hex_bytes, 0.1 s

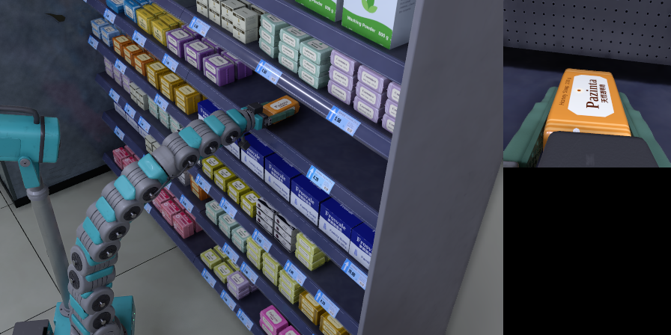R 90 969 1514, 76 13 64, 65 0 -76, 58. Camera 2080, 0 62 78, 100 1 0

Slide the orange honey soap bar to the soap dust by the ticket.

7FE87A7FF8008008005A1
